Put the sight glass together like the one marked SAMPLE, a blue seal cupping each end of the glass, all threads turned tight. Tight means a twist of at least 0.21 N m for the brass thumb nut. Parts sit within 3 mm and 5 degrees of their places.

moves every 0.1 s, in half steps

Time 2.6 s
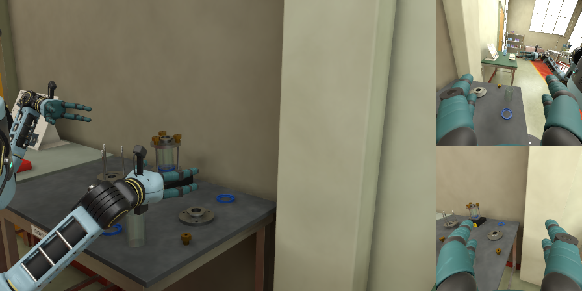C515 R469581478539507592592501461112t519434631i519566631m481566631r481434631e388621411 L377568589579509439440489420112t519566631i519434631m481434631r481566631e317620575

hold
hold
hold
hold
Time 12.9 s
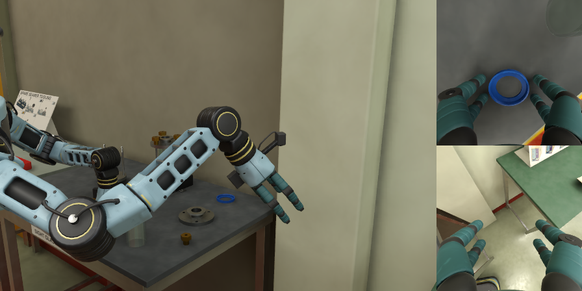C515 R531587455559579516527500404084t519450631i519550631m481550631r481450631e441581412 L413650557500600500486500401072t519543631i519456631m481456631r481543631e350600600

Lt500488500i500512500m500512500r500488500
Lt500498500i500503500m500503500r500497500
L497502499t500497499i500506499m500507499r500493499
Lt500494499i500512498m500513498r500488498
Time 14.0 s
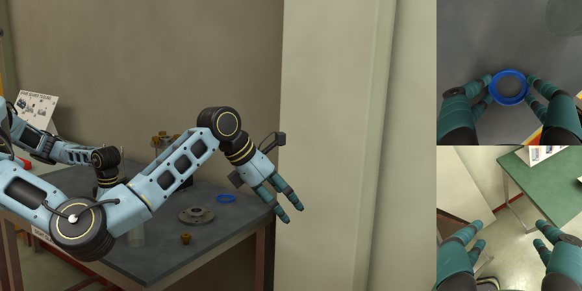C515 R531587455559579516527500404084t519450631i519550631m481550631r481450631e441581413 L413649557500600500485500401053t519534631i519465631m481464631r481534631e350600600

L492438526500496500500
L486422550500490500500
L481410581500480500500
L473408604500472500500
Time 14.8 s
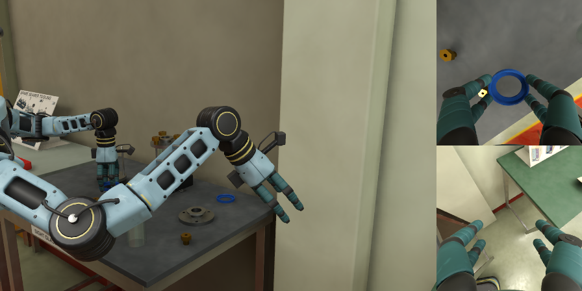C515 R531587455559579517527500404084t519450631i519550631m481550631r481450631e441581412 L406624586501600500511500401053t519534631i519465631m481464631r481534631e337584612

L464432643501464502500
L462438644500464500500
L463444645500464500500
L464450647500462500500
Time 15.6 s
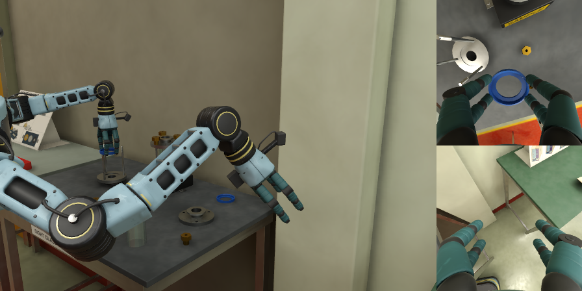C515 R531587455559579516527500404084t519450631i519550631m481550631r481450631e441581412 L395608633500600499550499413053t519534631i519465631m481464631r481534631e322568615

L461484653503466501500
L462492648503470501500
L466500627503478501500
L473504600
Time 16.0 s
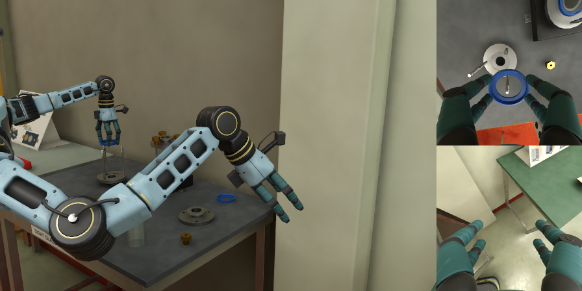C515 R531587456559579516527500404084t519450631i519550631m481550631r481450631e441581412 L389607656501600498563498422052t519534631i519465631m481464631r481534631e326569616

L483504561
hold
hold
hold
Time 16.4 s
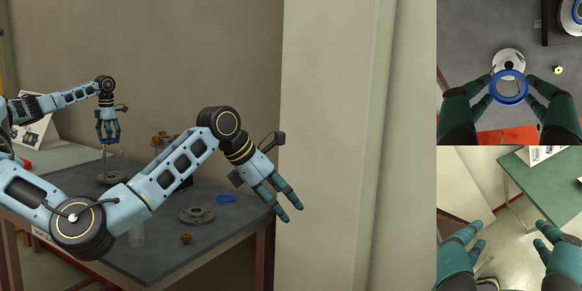C515 R531587456559579516527500404084t519450631i519550631m481550631r481450631e441581412 L388607662500600499564499423052t519534631i519465631m481464631r481534631e329569616

L499500498503500501500
hold
L499508498
L499524498
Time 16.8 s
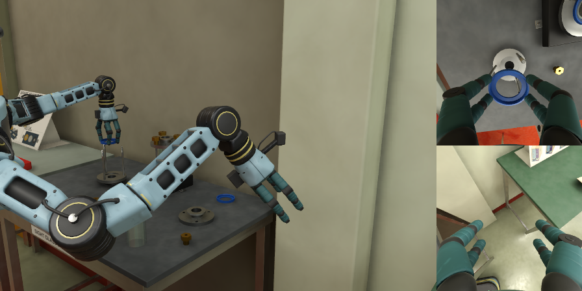C515 R531587456559579516527500404084t519450631i519550631m481550631r481450631e441581412 L388608662500600500564500423052t519534631i519465631m481464631r481534631e329570616

L501550497
L499578498
L499600498
L497612499
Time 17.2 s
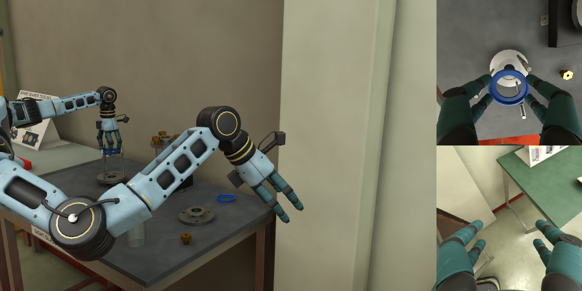C515 R531587456559579516527500404084t519450631i519550631m481550631r481450631e441581412 L388620662500600500564500423052t519534631i519465631m481464631r481534631e328572615

L498610497
L498600497
L498582497
L496562498
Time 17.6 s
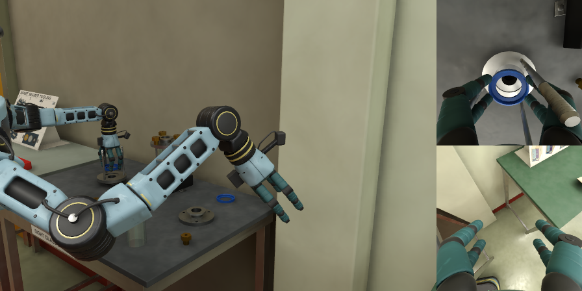C515 R531587456559579516527500404084t519450631i519550631m481550631r481450631e441581412 L388636662500600500564500423052t519534631i519465631m481464631r481534631e328576614

L496544498
L498530497
L499520498
L499516498
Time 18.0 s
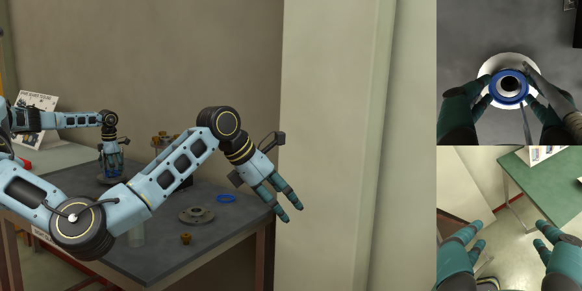C515 R531587456559579516527500404084t519450631i519550631m481550631r481450631e441581412 L388642662500600500564500423052t519534631i519465631m481464631r481534631e329578614

L499512498
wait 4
Lt500497500i500506500m500506500r500494500
Lt500501500i500501500m500501500r500501500
Lt500502500i500498500m500498500r500502500
Lt500504500i500496500m500496500r500504500
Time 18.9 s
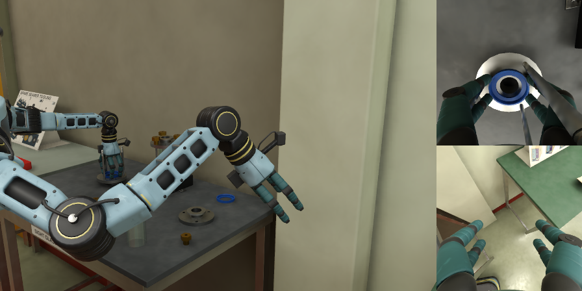C515 R531587455559579516527500404084t519450631i519550631m481550631r481450631e441581413 L388643662500600500564500423055t519535631i519464631m481463631r481536631e329579614

Lt500508500i500492500m500492500r500508500
Lt500509500i500491500m500491500r500509500
Lt500508500i500491500m500492500r500508500
Lt500503500m500494500r500506500
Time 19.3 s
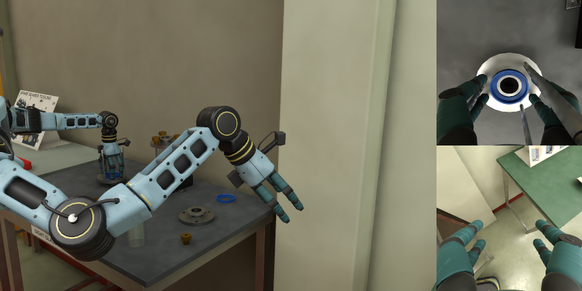C515 R531587455559579516527500404084t519450631i519550631m481550631r481450631e441581413 L388643662500600500564500423072t519544631i519456631m481455631r481543631e329579614

L499498498t500499500i500496500m500496500
Lt500499500i500499500m500499500r500501500
L499488498t500496500i500507500m500507500r500493500
L497470499t500493500i500514500m500514500r500486500
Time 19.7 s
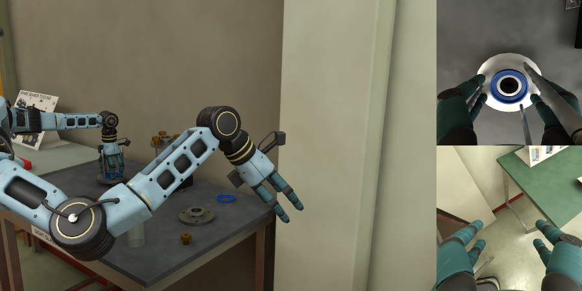C515 R531587456559579516527500404084t519450631i519550631m481550631r481450631e441581413 L388642662500600500564500423070t519542631i519456631m481456631r481543631e329579614

L497440499t500490500i500517500m500517500r500483500
L496408498t500502500i500499500m500499500r500502500
L498380497i500493500r500508500
L498358497
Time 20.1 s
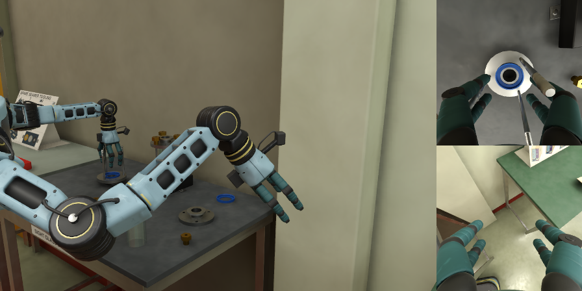C515 R531587456559579516527500404084t519450631i519550631m481550631r481450631e441581412 L388628662500600500564500423066t519542631i519460631m481460631r481540631e327575615

L502352487
L508356470497502499500
L519384438495508496500
L533424399493520492500
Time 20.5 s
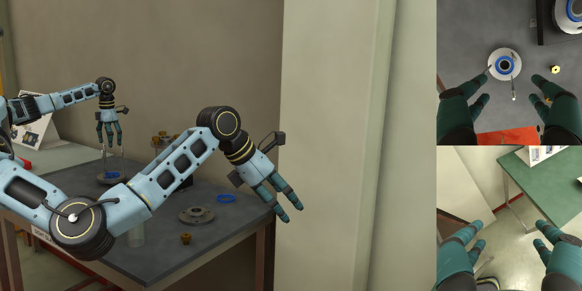C515 R531587456559579516527500404084t519450631i519550631m481550631r481450631e441581412 L390607657502600500562498422070t519543631i519457631m481457631r481543631e327569616

L541462369490530487500
L546488350488538484500
L546502342486542480500
L548508341487544478500
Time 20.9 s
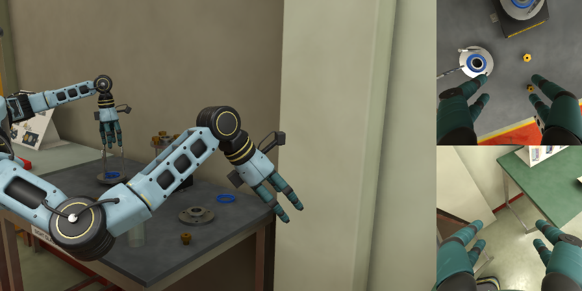C515 R531587455559579516527500404084t519450631i519550631m481550631r481450631e441581413 L398604634510599494545491411070t519543631i519457631m481457631r481543631e322567615

L548514341486546476500
L550516342487546475500
L550518342489546474500e508526498
L550518342491544473500
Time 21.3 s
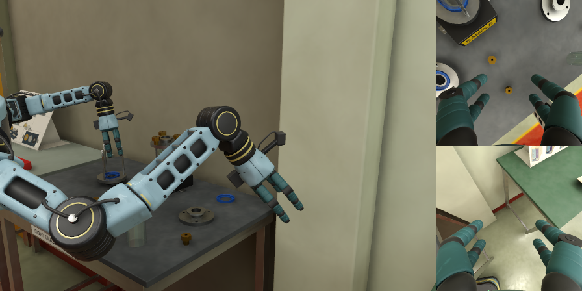C515 R531587455559579516527500404084t519450631i519550631m481550631r481450631e441581413 L407606609520597486519482404070t519543631i519457631m481457631r481543631e320568615

L548518341493544472500
L548520341493544472500
L549520343494544471500
L550520342495542468500
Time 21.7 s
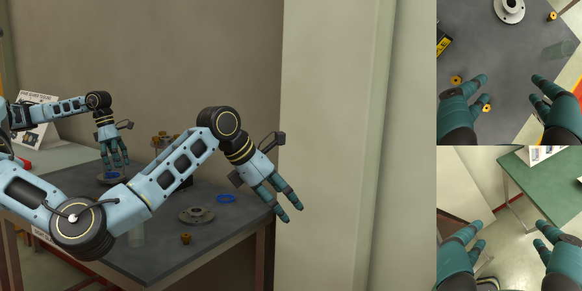C515 R531587455559579516527500404084t519450631i519550631m481550631r481450631e441582413 L415610585529593478493479403070t519543631i519457631m481457631r481543631e325575614

L550520342497542467500
L550522342498542466500
L550522342499540468500
L549522343500536469500
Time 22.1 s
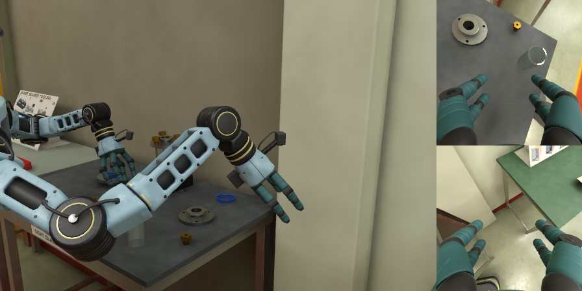C515 R531587455559579516527500404084t519450631i519550631m481550631r481450631e441582413 L424613560539587470468482407070t519543631i519457631m481457631r481543631e335586611

L544520355501528474500
L538516375500518481500
L528510409
L515504447499504494500
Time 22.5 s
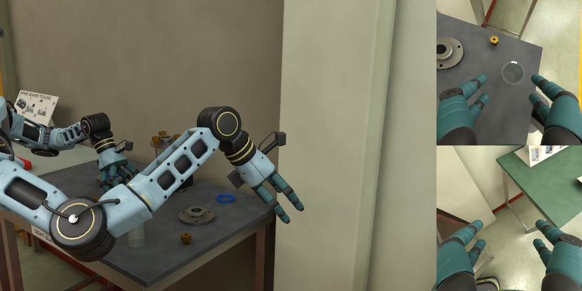C515 R531587455559579516527500404084t519450631i519550631m481550631r481450631e441582413 L430616541544584467458486410070t519543631i519457631m481457631r481543631e348595605

hold
hold
hold
L497500499
L499500498501500502500
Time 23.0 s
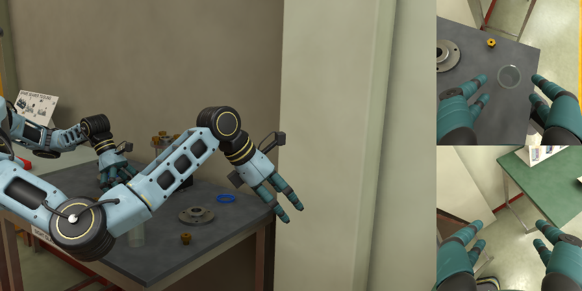C515 R531587455559579516527500404084t519450631i519550631m481550631r481450631e441582413 L431616540544583466457486411070t519543631i519457631m481457631r481543631e350596604

L508504493509500511500
L517508485518500522500
L524512479529500536500
L529514474536500546500
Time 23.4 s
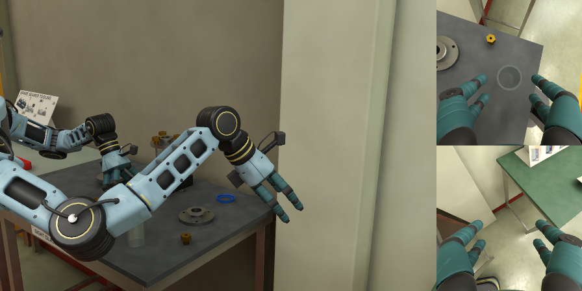C515 R531587455559579516527500404084t519450631i519550631m481550631r481450631e441582413 L433618538536589472458489410070t519543631i519457631m481457631r481543631e359596600

L529518474541500553500
L525524476543500553500e627446427
L518540483535500544500e596442446
L508554490528500532500e562454463
